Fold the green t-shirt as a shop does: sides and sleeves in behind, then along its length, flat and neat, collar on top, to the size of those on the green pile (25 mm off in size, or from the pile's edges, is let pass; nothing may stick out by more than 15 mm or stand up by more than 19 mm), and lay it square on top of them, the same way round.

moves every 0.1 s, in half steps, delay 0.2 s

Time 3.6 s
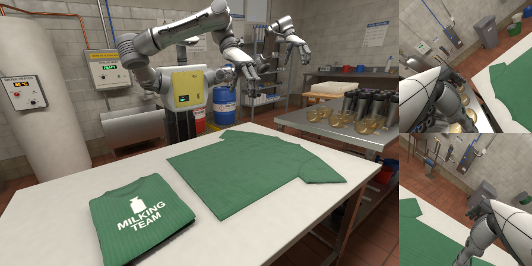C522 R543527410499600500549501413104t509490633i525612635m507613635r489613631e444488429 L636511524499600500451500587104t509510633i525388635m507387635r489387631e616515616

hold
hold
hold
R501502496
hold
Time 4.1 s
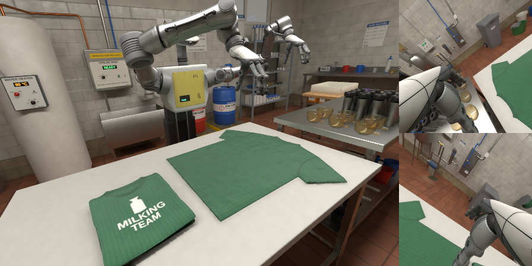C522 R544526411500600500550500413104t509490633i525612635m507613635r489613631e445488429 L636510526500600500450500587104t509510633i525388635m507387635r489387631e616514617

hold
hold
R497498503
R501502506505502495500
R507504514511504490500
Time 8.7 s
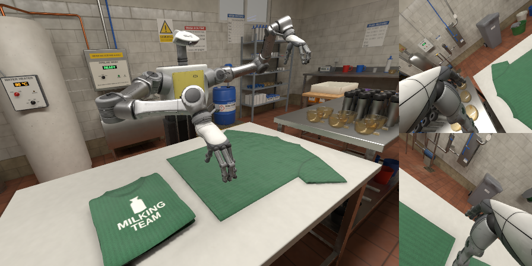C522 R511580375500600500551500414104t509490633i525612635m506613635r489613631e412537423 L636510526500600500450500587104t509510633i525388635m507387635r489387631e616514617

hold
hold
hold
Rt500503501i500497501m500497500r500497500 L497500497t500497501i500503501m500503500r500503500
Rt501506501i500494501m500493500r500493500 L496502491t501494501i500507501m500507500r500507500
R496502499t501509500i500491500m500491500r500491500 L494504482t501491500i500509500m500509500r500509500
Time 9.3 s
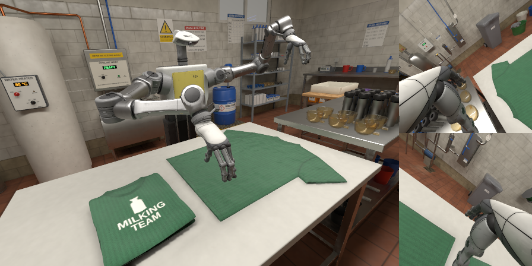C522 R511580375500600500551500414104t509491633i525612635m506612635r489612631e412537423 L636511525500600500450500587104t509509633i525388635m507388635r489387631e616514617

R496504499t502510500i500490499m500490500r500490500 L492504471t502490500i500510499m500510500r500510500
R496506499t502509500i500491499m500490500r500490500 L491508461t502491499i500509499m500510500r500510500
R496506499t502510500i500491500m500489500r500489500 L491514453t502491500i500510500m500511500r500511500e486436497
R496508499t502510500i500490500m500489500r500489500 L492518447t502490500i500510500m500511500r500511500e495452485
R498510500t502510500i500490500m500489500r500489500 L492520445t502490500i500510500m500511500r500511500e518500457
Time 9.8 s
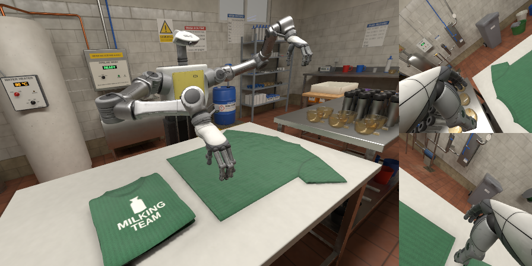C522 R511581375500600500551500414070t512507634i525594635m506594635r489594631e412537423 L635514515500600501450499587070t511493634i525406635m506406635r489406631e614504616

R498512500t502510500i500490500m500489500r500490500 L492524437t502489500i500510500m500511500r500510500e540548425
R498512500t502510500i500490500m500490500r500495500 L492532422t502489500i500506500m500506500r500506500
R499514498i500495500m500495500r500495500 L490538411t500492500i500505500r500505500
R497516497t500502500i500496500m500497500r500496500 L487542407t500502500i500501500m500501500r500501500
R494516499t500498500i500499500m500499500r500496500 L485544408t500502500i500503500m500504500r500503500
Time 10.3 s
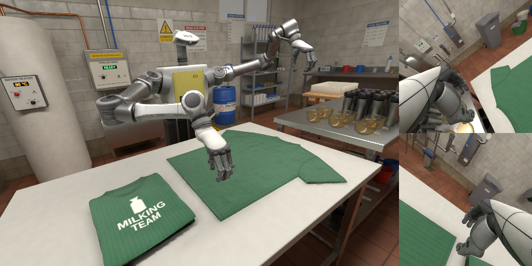C522 R511585374500600500551500414043t514521634i525581635m506580635r489583631e412539424 L634521498499600500450499587044t514478634i525418635m506417635r489417631e622512598

R496516501t500505499i500496499m500497499 L486546410499498498500t500501500i500501500m500501500
R496516499t500501500i500499500m500499500 L489550413t501485498i500507499m500503499
R498516500t500502500i500499500m500499500 L493552416t500499500i500501500m500501500r500501500
R498516500t500507499i500496500m500498500 L492554418t500499500i500501500
R498516500t500500501i500501500m500501500 L494556421t499505501i500498501
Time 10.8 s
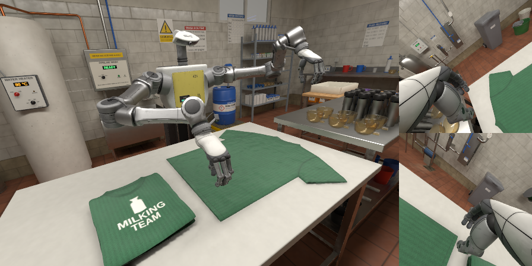C522 R511589374500600500551500414039t514523634i525578635m506578635r489579631e412542424 L632534474500600501449499586034t515473633i525423635m506421635r489420631e625524575

R496516499t500499500 L493558424
R496518499 L495560427
R498518500 L496562429
R499516498t500499500 L498564430
R499514498 L498564432
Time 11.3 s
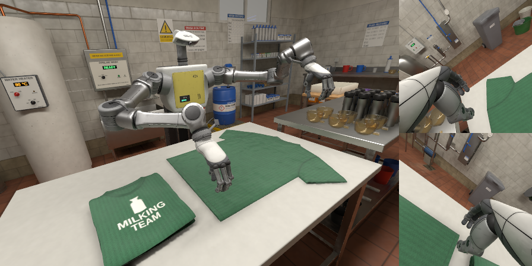C522 R511594373500600500551500414039t514523634i525579635m506579635r489579631e412545425 L630550453500600501449499586040t514478634i525421636m506421635r489421631e623534557

R496516499 L499566434
R496516499 L498568438
R498516500 L500568440498498500500
R498516500 L501568443
R498516500 L503570443
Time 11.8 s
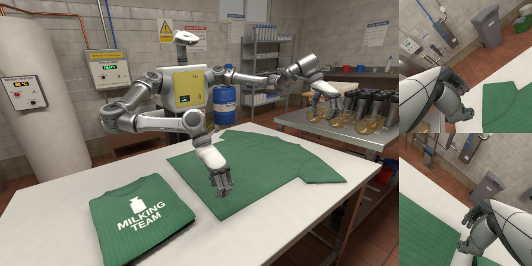C522 R510599372500600500551500414040t514523634i525579635m506579635r489579631e413547425 L630567435500600501449499586040t514478634i525421636m506421635r489421631e617543542

R498516500 L503572445
R498516500 L502572447
R498516500 L503572451e466522453
R498514500 L504572456
R498512500 L506568464
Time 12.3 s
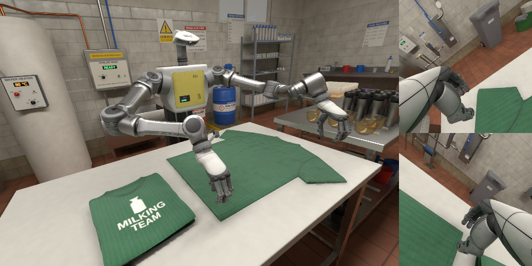C522 R510604371500600500551500414040t514523634i525579635m506579635r489579631e413550426 L630586419500600501449499586040t514478634i525421636m506421635r489421631e609550529

R498512500 L505566470
R500510502 L505560477
R500508502 L504552482
R500506502 L505544489
R500504500 L504534491
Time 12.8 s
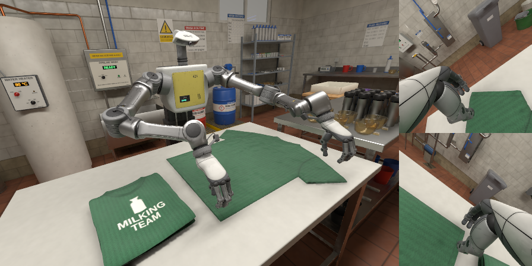C522 R510607371500600500551500414040t514523634i525579635m506579635r489579631e413552426 L631602410500600501449499586040t514478634i525421636m506421635r489421631e601555520

L501524494
R500500502 L500514498
L500506500
L500500502
hold
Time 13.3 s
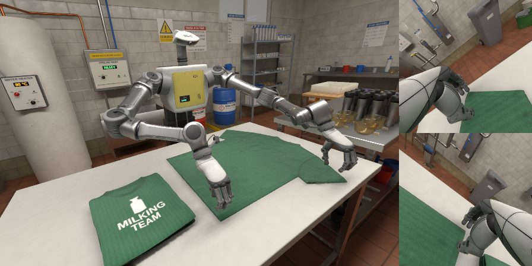C522 R510609371500600500551500414040t514523634i525579635m506579635r489579631e414553427 L631608408500600500449500586040t514478634i525421636m506421635r489421631e598557517

hold
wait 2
L499496506
R501498504
L499496506
hold
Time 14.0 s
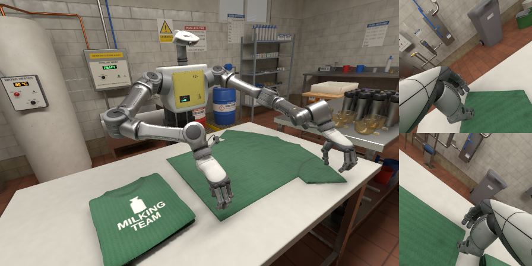C522 R510609371500600500551500414040t514523634i525579635m506579635r489579631e414553427 L632608408500600500449500586040t514478634i525421636m506421635r489421631e598557517

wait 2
R500500502 L497500503
R500504502 L498504501
R500510502 L500510502
R498514500 L500514502
R498516500 L500518502
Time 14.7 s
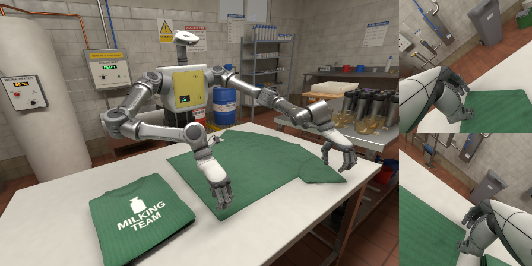C522 R510609371500600500551500414040t514523634i525579635m506579635r489579631e414553427 L631609408500600500449500586040t514478634i525421636m506421635r489421631e597557517

R498518501 L500518502
R498518501e510506500 L500518500
R500518502 L500518500
R500516500 L498518501
R500516502 L500516502
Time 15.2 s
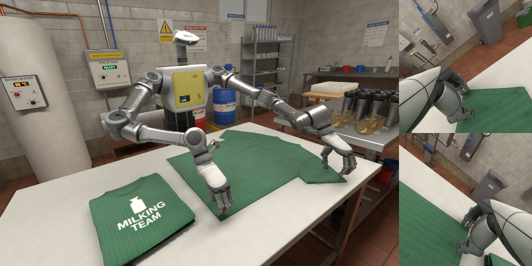C522 R510614370500600500551500414040t514523634i525579635m506579635r489579631e415555427 L632614408500600500449500586040t514478634i525421636m506421635r489421631e595559516

R500510502 L500512502
R500506502 L498506501
L497502503
R500500502
hold
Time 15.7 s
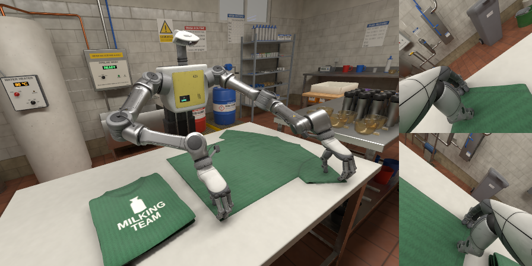C522 R510618370500600500551500414040t514523634i525579635m506579635r489579631e415557428 L632618407500600500449500586040t514478634i525421636m506421635r489421631e594560515

hold
R500500502 L499498504
R500502502 L499500504
R500504502 L497502503
L497502503
hold
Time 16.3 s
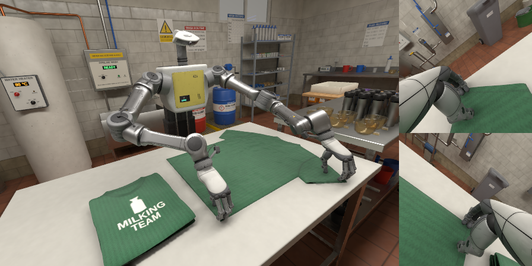C522 R510619370500600500551500414040t514523634i525579635m506579635r489579631e415557428 L632618407500600500449500586040t514478634i525421636m506421635r489421631e594560515

Rt500503500i500499500r500497500
Rt500507499i500497500m500498500r500495500
Rt500508499i500496500
Rt500506499m500498500r500497500 Li500501499
R498502501t500503500m500498500r500497500
Rt499500500
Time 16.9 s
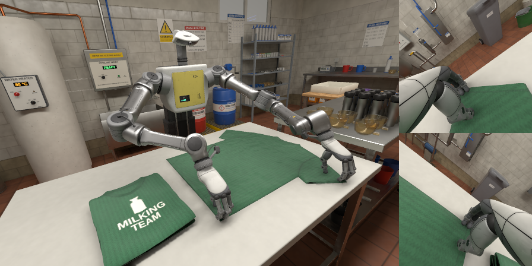C522 R510619370500600500551500414032t515528633i525576635m506577635r489575631e415558428 L632619407500600500449500586040t514478634i525421636m506421635r489421631e593560515

R497502503r500498500 L499500504t500499500i500499500r500501500
Rt500504500i500497500m500498500 L497500503r500503500
R497502505t500505500r500499500 L497500505t501490499i500504500m500503500r500505500
R497502505t501512497i499493498m500496499r500499500 L496500507t502479495i499510498m500506498
R497502505t501515496i499491498m500494499r500497500 L496500507t503468489i499518496m500510497r500503500
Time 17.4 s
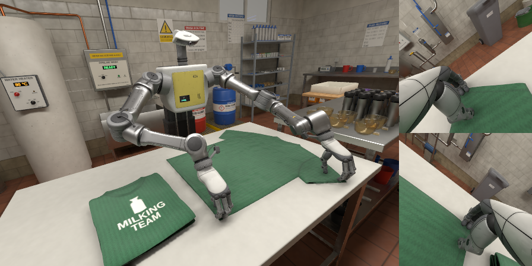C522 R510619370500600500551500414027t515530633i525574635m506574635r489571631e415558428 L632619407500600500449500586039t514477634i525421635m506421635r489423631e594561515

R497502505t501512496 L496500507t503471489i499517495m500511497r500504500
R496500507t500507498i500495499m500496500r500497500 Lt500484494i499511497r500505500
Rt499507498i500495499m500496500r500497500 L496496507t498495499i499506499m500505500r500506500
R497500505t499505499 L496496507t498500502i499505500r500505500
R497500505t499507498i500495499m500497499r500497500 L496498507t498501502m500502501r500505500
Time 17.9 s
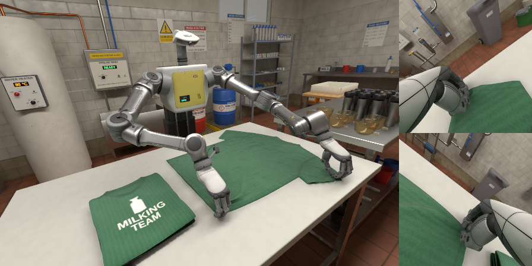C522 R509619371500600500551500414004t518545630i524564633m506567634r489567631e414558428 L631619408500600500449500586000t520446626i524437632m506435632r489431631e595562516

R496498507t499507498i499495499m500497499 L496498507t498503502i500503500r500504500
R496498507t500508497i499493498m500496499r500498500 L496498507t498502502i500503500m500502501r500504500
R497500505t500509497r500498500 L496498507t498504502i500502500m500501501r500503500
R497500505t500513495i499490497m500495499 L496498507t498501501i500503499m500501500r500503500
R497500505t501514494i499489496m500494498r500498500 L496498507t499499500i500503499m500501500
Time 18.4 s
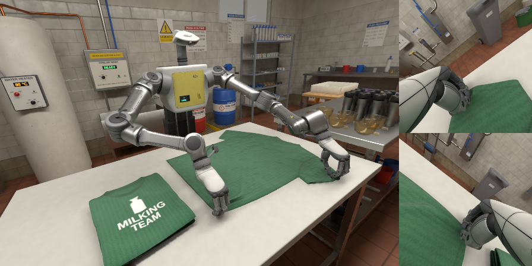C522 R509619372500600500551500414001t518547630i524563634m506565634r489564631e413558429 L630619409500600500449500586000t519450630i524438634m506437634r489437631e596562518

R497500505t501520490i498485494m500492497 L497498505t500492497i500506498m500503499
R497500505t502521490i498484494m500492497r500498500 L497498505t500491496i499507498m500504499r500501500
R496500507t502522489i498483494m499491497 L496498507t501482491i498513495m500506498
Rt502523488 L496498507t501482491i498514494m500505498r500501500
R496500507t502524488i498482493m499491497r500498500 L496498507t501480490i498515493m500505498r500502500
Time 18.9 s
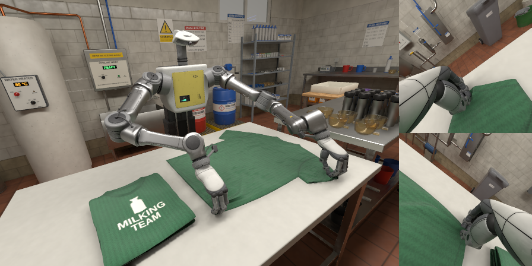C522 R508619373500600500551500414000t518547631i524564634m507563634r489561631e412558429 L630619411500600500449500586000t519449629i524439634m506442633r489440631e597563520

Rt502525487i498481492m500491496 Lt501480489i498516493
R497502505t502525487 L497498505t501480490i498517493m499504499
Rt502525487m500491496 Lt501481490m499504499r500501500
Rt502525487 Lt501481490i497518493m500504499r500502500
Rt502525487r500499500 Lt501481489i496519492m500504498
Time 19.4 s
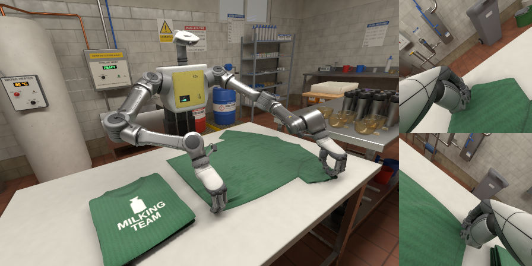C522 R508619374500600499551499414000t518547631i523563635m506562634r489559631e411558429 L629619411500600500449500586000t520445629i526438634m506445632r489442631e597564521

Rt502525487 Lt501481490
Rt502525487 Lt501480490i497520492m500503499r500501500
Rt502525487 Lt501480489
Rt502525487 Lt502480488i497521491m500503499r500501500
Rt502525487m500490496 Lt502479488i498522491m500504499r500502500
Rt502525487 Lt502479488
Rt502525487i499480492 Lt502479488
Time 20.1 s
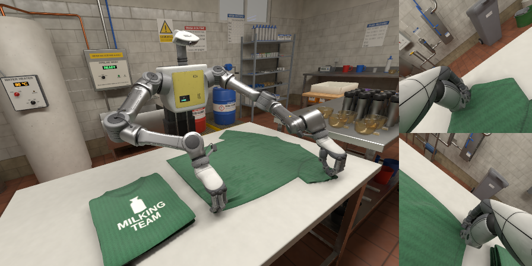C522 R508619374500600499551499414000t518547631i523564635m506562634r489558631e411558429 L629619411500600500449500586000t520446630i521437635m506447632r489444631e597563521

Rt503526487 Lt501482489i491515493m500503498r500502500
Rt503526487 Lt501483491
R498502501t503526487r500499500 Lt501483490
Rt503526487i497480492 Lt501483490i493518491
Rt503526486m499489495 Lt501483489i493520491m499503499
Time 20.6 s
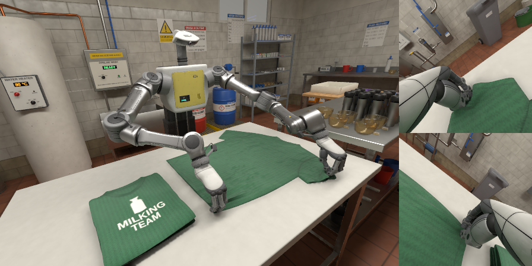C522 R508619374500600499551499414000t518547631i524563635m507562635r489558631e411558429 L629619411500600500449500586000t521441628i529441635m506450631r489447632e597563521

Rt503527486 L500500502t501483490i491518492
Rt503527486i499479491 Lt501484490
Rt503527486 Lt501482490i494522490
Rt503527486r500499500 Lt501482489i496526489
R500500502t503527486 L499500504t501482489i499527488
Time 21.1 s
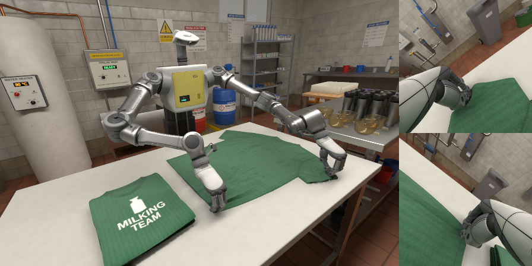C522 R508619374500600499551499414000t518547631i523563635m507561635r489557631e411558429 L629618411500600500449500586000t520441628i523435637m505452630r489447632e597563521

R499498504t503527486 L499496506t501482489
Rt503527486 L499494506t501482489i493524489
Rt503527486 Lt501482489
Rt503527486 Lt501482489
R500498502t503527486 Lt501484490i490519491r500501500
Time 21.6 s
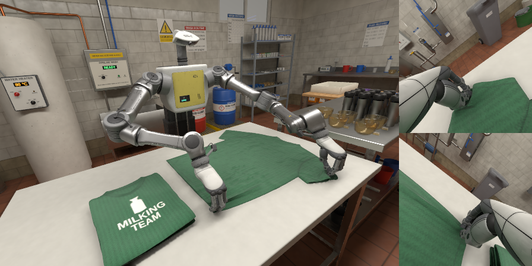C522 R508619374500600500551500414000t518547632i524563635m507561635r489556631e411558429 L629618412500600500449500586000t521440628i530440636m505452630r489447632e598563521

Rt503527486 Lt501485491i490517492
R500498502t503527486 Lt500486491
Rt503527486 Lt500486491
Rt503527486 Lt500486491
Rt503527486i497479491 Lt499491494i491513494m501497501r500497500
Rt503527486m499489495 Lt496512503i493497499m501485504r499488501
R500496502t503527486 L500496502t493537507i496477501m501472505r499471501
R499494504t503527486 L500494502t492546508i498476501m500470504r500470500
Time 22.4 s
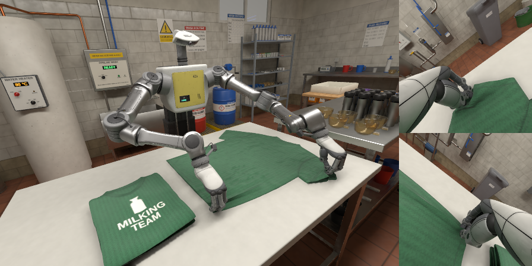C522 R508619374500600500551500414000t518547632i524563635m507561635r489556631e411558429 L629618412500600500449500586000t521437627i529442635m506451631r489446632e598563521

R497492503t503528486 L500492502498500500500t494535505i500479500
R497492503t503528486 L500490502t497517500i498490499m500488500
R499490504t503528486i498478491 L500490502498500500500t499506500r500497499
R499490504t503528485r500499500 L500490500499500498500
R499490504t503528485m499488495 L500490500499500498500
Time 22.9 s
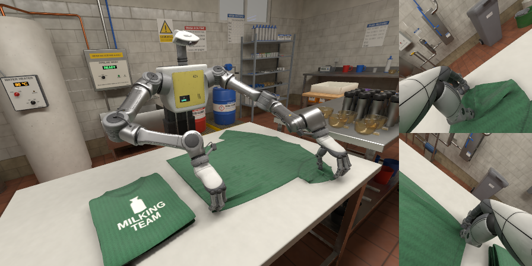C522 R507617375500600500551500414000t518548632i524564636m507561635r489556631e411557429 L629617412500600499449501586051t513483634i526415635m506416635r489414632e598563522

R499490504t503528485 L498490500498500500500
R497490503t503529485i494480491r500499500 L500490502498500500500
R497490503t503529485 L500490502498500500500
R497490503t503529485i495479491 L500490500498500500500
R497490503t503529484m499488494 L500490500498500500500
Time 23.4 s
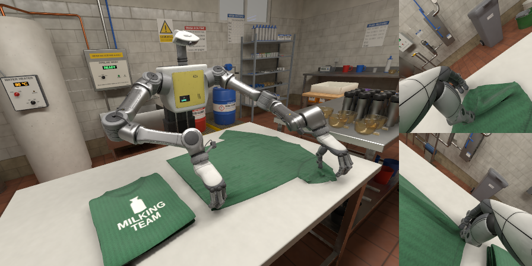C522 R507615375500600500551500414000t518548632i526561636m507560635r489555631e410556428 L630615411501600498449503586054t513484634i524414635m506414635r489413631e599563522

R497490503t503528485r500499500 L500490500499500498500
R499490504t503528485i490484493 L500490502499500498500
R499492504t503528485 L500490502
R499492504t503528485 L500492502498500500500
Rt503528485i493480491m499487494
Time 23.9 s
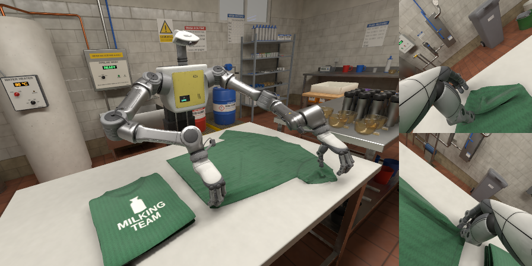C522 R507613376500600500551500414000t519550632i528560636m507560636r489554631e409556428 L630612410503600496449504586054t513484634i524414635m506414635r489413631e599562522

R498494501t503528485 L500496502
Rt503528485i494479490
Rt503528485m498487494r500499500
Rt503528484i496477489
Rt503529484
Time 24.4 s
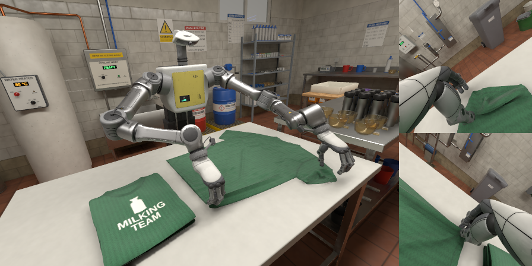C522 R507613376500600500551500414000t518549632i520563636m507559636r489554631e409555428 L630612410503600496449505586054t513484634i524414635m506414635r489413631e599562522

Rt503529484
Rt503528484
Rt503528484
Rt503528484
Rt503528485 Lt500498500
Rt503528485 L500496500t501494500i500503500m500504500r500504500
Rt503528485 L499498498t501494500i500504500m500505500r500505500
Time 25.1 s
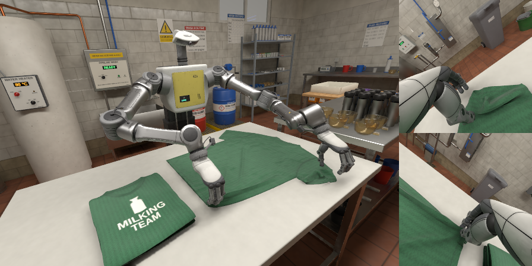C522 R507613376500600500551500414000t519550632i525562636m506559635r489553631e409555428 L630612410503600496449505586054t513484634i524414635m506414635r489413631e599562522

Rt503528484 L500500492t501495500i500504500m500505500r500505500
Rt503528484 L499502485i500504500m500504500r500505500
Rt503528484 L500502482502500500500i501500500m500501500r500503500
Rt503528484 L500504482t500493499i500503500m500502500
Rt503528485 L499506485501500502500t500499500i500501500m500501500
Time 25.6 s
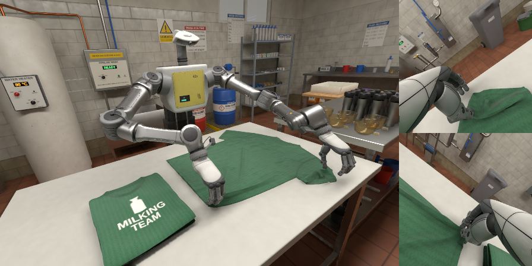C522 R507613376500600500551500414000t519550632i525562636m506559635r489553631e409555428 L631612407502600496449504586041t514477634i525419635m506421635r489420631e596561517

Rt503528485 L500508492t500498500
Rt503528484 L501510496t499503500i500501500
Rt503528484 L500514500
Rt503528484 L500516502
Rt503528484 L498518501
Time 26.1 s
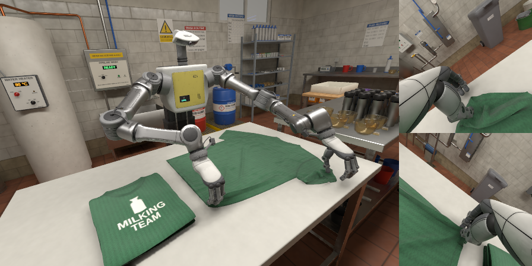C522 R507613376500600500551500414000t519550632i525562636m506559635r489553631e409555428 L631616404501600497449503586039t514476634i525421635m506422635r489420631e592559512

Rt503528485 L498514501
Rt503528485 L497508503
Rt503528484 L499504506
Rt503528484
Rt503528484 L499504504
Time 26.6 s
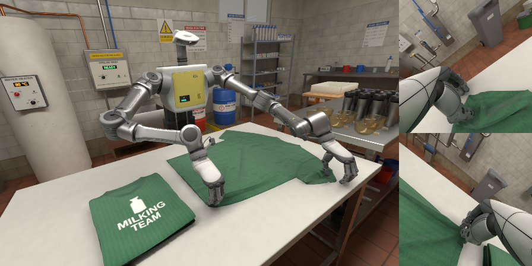C522 R506612376500600500551500414000t519550632i525562636m506559635r489553631e409555428 L631619403501600497449503586039t514477634i525421635m506422635r489420631e590560511

Rt503528484
R501498502t503528485 Li500499500
Rt503528485 L499504504500500500500r500503500
Rt503528484 L499504504502500500500t500496500i500502500m500501500r500506500
Rt503528484 Lt500499500i500501500r500501500
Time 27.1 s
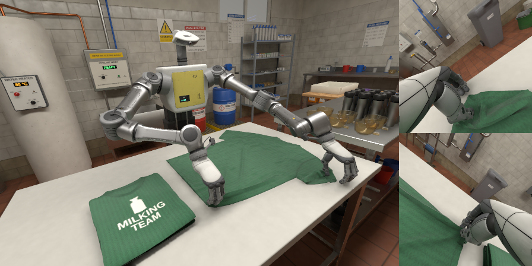C522 R507612376500600500551500414000t519550632i525562636m506559635r489553631e409555428 L631619403501600498449503586040t514477634i525421635m506422635r489421631e590560510

Rt503528484 L499504504502500500500t501496500i500504500m500504500r500502500
Rt503528484 Li500504500m500505500r500502500
Rt503528485 L499502506502500500500
Rt503528485 L499502506t500500501i500499500m501500500r500502500
Rt503528484 Lt500495500i500502500m500501500r500504500
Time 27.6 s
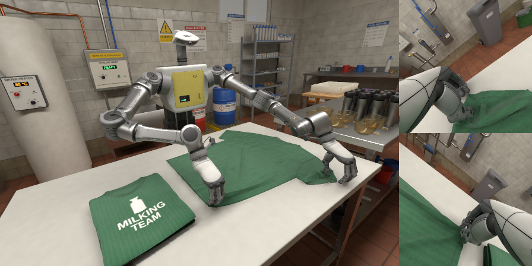C522 R507613376500600500551500414000t519550632i525562636m506559635r489553631e409555428 L631619403500600500449500586032t515474634i525426635m506427635r489426631e588559509

Rt503528484 Lt500499500i500501500r500501500
Rt503528484 Lt501496500i500504500m500503500r500501500
Rt503528484 Lt500495499i500501500m500501500r500502500
Rt503528485 Lt501488497i500504499m500502499r500503500
Rt503528485 Lt502482495i499507498m500504498r500503500
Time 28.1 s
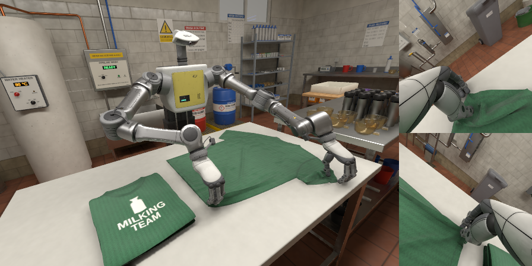C522 R507612376500600500551500414000t519550632i525562636m506559635r489553631e409555428 L631619403500600500449500586026t515471634i525428635m507429635r489430631e588558508

Rt503528484 Lt501485496i499507498m500504499r500502500
Rt503528484 Lt500491498
Rt503528484 Lt499496500i500503500m500503500r500502500
Rt503528484 Lt499497500i500503500r500503500
Rt503528485 Lt499498500m500503500r500503500
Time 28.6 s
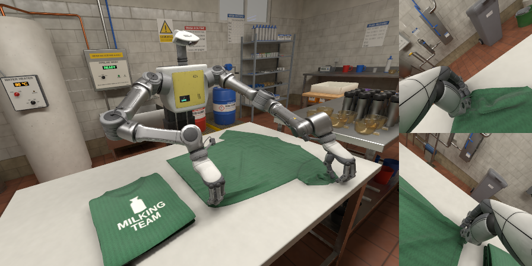C522 R507613376500600500551500414000t519550632i525562636m506559635r489553631e409555428 L631619403500600500449500586004t518454630i524435633m506433634r489433631e588559509

Rt503528485 Lt499497499i500504499m500503500r500504500
Rt503528484 Lt499498500i500503500
Rt503528484 Lt499496499i500504500m500502500
Rt503528484 Lt499495499i499505499m500502500r500502500
Rt503528484 Lt500494498i499506498m500503499r500502500
Rt503528485 Lt500493498m500503499r500502500
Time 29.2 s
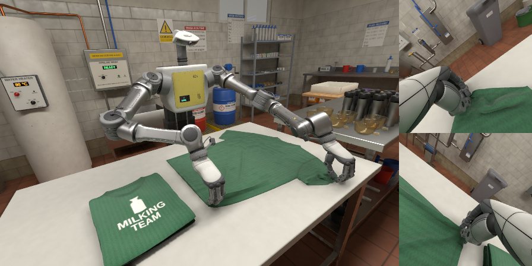C522 R507613376500600500551500414000t519550632i525562636m506559635r489553631e409555428 L631619403500600500449500586000t518454631i524437634m506438634r489438631e588559509

Rt503528485 Lt500493497m500503499r500502500
Rt503528484 Lt500493497
Rt503528484 Lt500493497i500507498
Rt503528484 Lt500493497
Rt503528484 Lt500493497
Rt503528485 Lt500492497m500503499
Rt503528485 Lt500492497
Rt503528484 Lt500492497
Rt503528484 Lt500492497r500501500
Rt503528484 Lt500492497
Rt503528484 Lt500492497
Rt503528485 Lt500492497
Rt503528485 Lt500492497
R500502502t502523488i497479491m500490495 Lt500492497
R500508500t502520490i497481492m500491496 Lt500492497
R503516497t501517492i496483493m500492496 Lt500492497
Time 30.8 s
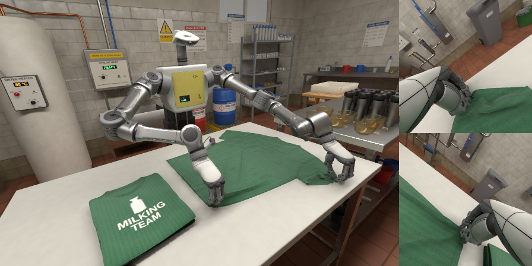C522 R507613376500600500551500414000t519550632i526562636m506559635r489553631e409555428 L631619403500600500449500586000t518453631i525438634m507439634r489442631e588559509

R503522495498500500500t501515493i495486494 Lt500492497
R503522497t501514494m500493497 Lt500492497
R502518499499500498500t501513495i497486495 Lt500492497
R502510499t500511496i498488496m500494498r500501500 Lt500492497
R502504499t500503499i498492497m500497498r500503500 Lt500492497
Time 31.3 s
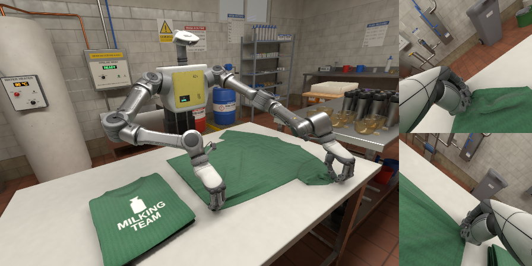C522 R508618374501600499551499414000t519549632i525561636m506559636r489553631e411558429 L631619403500600500449500586000t518453631i525438634m507439634r489442631e588559509

R503502497t498492501i499499498m500502499r500508500 Lt500492497
R503502497t498491502i499500499r500508500 Lt500492497
R501500496t498490502m500503500r500506500 Lt500492497
R501500496t498491502i500502500r500503500 Lt500492497
R501500496t498489501i500504500m500504500r500504500 Lt500492497
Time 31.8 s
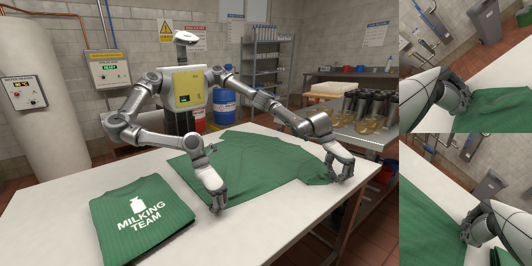C522 R508618373501600499551499414003t517542634i525562635m506561635r489561631e412559429 L631619403500600500449500586000t518454631i525438634m507439634r489442631e588559509

R502500499t498490501i500504500r500504500 Lt500492497
R502502499t499492500m500503500 Lt500492497
R503500497t499494500 Lt500492497
Rt499492500i500503500m500504500r500504500 Lt500492497
R500500498i500504500 Lt500492497
